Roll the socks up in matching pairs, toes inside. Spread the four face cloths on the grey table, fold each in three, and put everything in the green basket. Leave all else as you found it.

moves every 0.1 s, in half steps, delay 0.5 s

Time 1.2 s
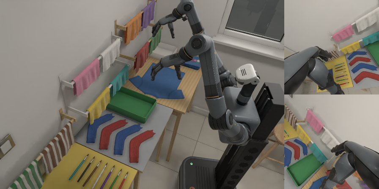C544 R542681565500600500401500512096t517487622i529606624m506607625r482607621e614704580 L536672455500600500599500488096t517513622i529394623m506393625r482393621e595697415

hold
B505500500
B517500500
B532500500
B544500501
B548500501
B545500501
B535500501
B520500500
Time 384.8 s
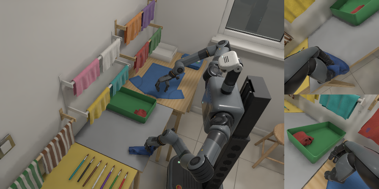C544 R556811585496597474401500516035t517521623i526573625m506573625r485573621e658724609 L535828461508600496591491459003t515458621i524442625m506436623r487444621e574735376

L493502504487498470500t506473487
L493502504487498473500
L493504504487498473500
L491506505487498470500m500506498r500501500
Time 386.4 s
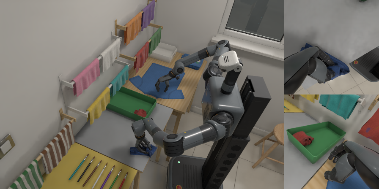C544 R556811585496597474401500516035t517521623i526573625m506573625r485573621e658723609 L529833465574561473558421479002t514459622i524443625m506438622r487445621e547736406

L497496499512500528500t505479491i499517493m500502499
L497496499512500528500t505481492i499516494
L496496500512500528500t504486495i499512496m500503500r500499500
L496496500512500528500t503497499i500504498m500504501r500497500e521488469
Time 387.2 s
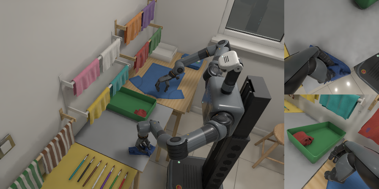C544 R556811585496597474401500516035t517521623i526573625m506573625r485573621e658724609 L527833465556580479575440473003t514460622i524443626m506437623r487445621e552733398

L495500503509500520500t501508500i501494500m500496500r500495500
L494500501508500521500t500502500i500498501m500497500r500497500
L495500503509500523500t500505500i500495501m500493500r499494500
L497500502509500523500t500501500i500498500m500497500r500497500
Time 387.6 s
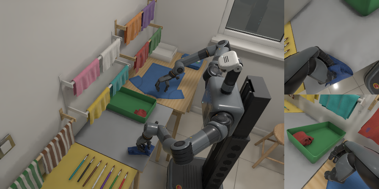C544 R556811585496597474401500516035t517521623i526573625m506573625r485573621e658724609 L526833466537592486586460469011t516467624i525440625m506439625r486440621e557732391

L496500500509500523500t500505500i501494500m500493500r499493500
L497500502509500520500
hold
L498500501502500503500
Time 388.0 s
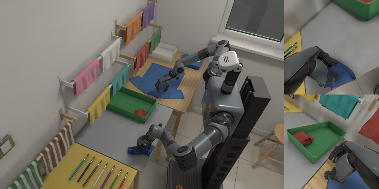C544 R556811585496597474401500516035t517521623i526573625m506573625r485573621e658724609 L524833467522597492591477467020t517472624i525435625m506436625r486435621e561736387

hold
L500502500
hold
hold
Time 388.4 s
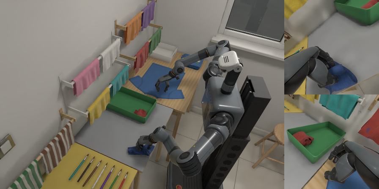C544 R556811585496597474401500516035t517521623i526573625m506573625r485573621e658724609 L523833467508600497594491466031t517477624i526429625m506429625r485429621e564739383

L502482496501498506500t500501500i500499500m500499500
L504464495504496511500e518486483
L506466494505496516500t500506500i501495500m500495500r500495500e518486483
L513480495504496514500t500502500i500499500m500499500r500499500e516498484
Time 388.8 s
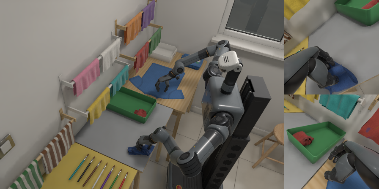C544 R556811585496597474401500516035t517521623i526573625m506573625r485573621e658724609 L523833467508600497594492466032t517477624i526429625m506429625r485428621e564740383

L526490492502498508500t500506500i501495500m500495500r499494500
L535496489t500501500i500499500m500499500r500499500
L540500486t500505500i500495500m500495500r500495500
L539502487t500501500i500499500m500499500r500499500
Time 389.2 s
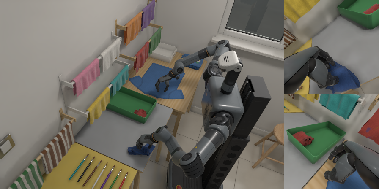C544 R556811585496597474401500516035t517521623i526573625m506573625r485573621e658723609 L523828466500600500595500468035t517479624i526428625m506427625r485428621e567738381

L523508491498500492500t500504500i500496500m500497500r500497500
L510516497496500486500t500501500i500499500m500499500r500499500
L502522499495500484500t500503500i500497500m500497500r500497500
L500528500495500484500m500498500r500498500
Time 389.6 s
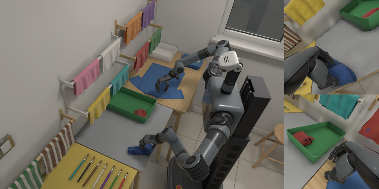C544 R556811585496597474401500516035t517521623i526573625m506573625r485573621e658724609 L531826464497600501595503469044t517483624i526423625m506423625r485423621e572738377

L500528500495500484500
L502526499495500487500
L508520498500500504500m500499500
L515516494508500521500m500499500e520522486
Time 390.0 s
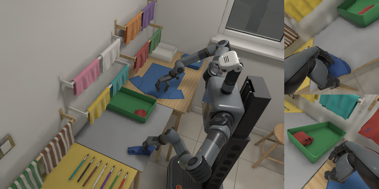C544 R556811585496597474401500516035t517521623i526573625m506573625r485573621e658724609 L534829463505600498595495469048t517485624i526421625m506421625r485421621e572738377

L523518491509498527500e525530483
L525518490509498527500t500501500i500499500m500499501r500499500e526534485
L521518492511500526500i500499499e528532484
L517518493511500526500m500501501e522530490
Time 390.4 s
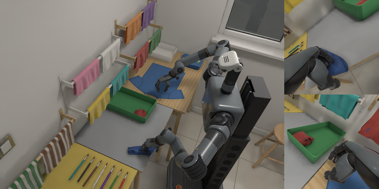C544 R556811585496597474401500516035t517521623i526573625m506573625r485573621e658724609 L534834463510599496594490469050t517487624i527420625m506420624r484420621e570740379

L513518495511500526500
L510518497511500526500m500504500
L505518497511500526500i500501500
L505518497510500525500m500505500
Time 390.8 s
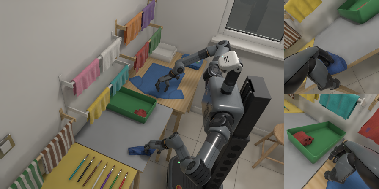C544 R556811585496597474401500516035t517521623i526573625m506573625r485573621e658724609 L537836462487599503594513469054t517487624i527418625m506416624r484419621e575746375

L505518497510500525500m500506500
L503518498510500525500m500502500r500501500
L503518498509500527500t500495499i500503500r500504500
L503518498509500527500t500500499i500501501m500501500r500501500e497538515
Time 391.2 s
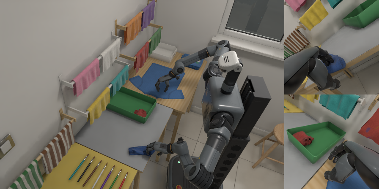C544 R556811585496597474401500516035t517521623i526573625m506573625r485573621e658724609 L538838461463592511588538471055t517488624i527418624m506415625r484419621e578753374

L502516499510500525500t500495499i500503500m500503499r500503500e496536516
L502514499510500525500t500502500i500501500m500505499r500498500e498536517
L502512499511500526500m500506500
L502510499510500525500t500498500i500503500m500503500r500503500
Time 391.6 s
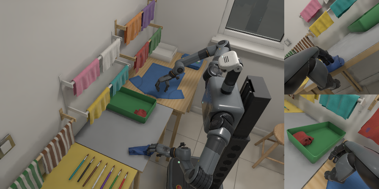C544 R556811585496597474401500516035t517521623i526573625m506573625r485573621e658724609 L538840461447583517579556474054t517487624i527418624m506414625r484419621e580761376

L500504500505500516500t500497500i500505500m500501500
L500500500501500506500t500496500i499508500m500499500r500505500
L497494499502500503500t500496500i500505500r500505500
L496488500t500494500i499507500r501506500
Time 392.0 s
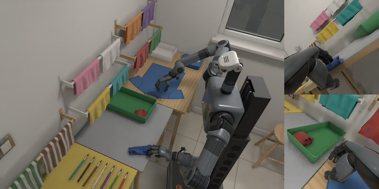C544 R556811585496597474401500516035t517521623i526573625m506573625r485573621e658724609 L538842462429567523564574479053t517486623i527418624m506415625r484419621e579769380

L494484501501500502500t500491500i499510500r501506500
L494484501t500495500i500504500m500503500r500499500
L497490502501500502500t500501500m500502500r500503500
Lt500498500i500503500m500508500r500505500
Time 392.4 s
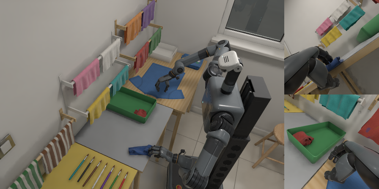C544 R556811585496597474401500516035t517521623i526573625m506573625r485573621e658724609 L537842462426562524559578480047t517482623i526423625m506415625r485424621e579772381

Lm500512500
Lt500497500m500512500
L500500500t500498500m500512500
Lt501489498i499508498m500501499r500501500
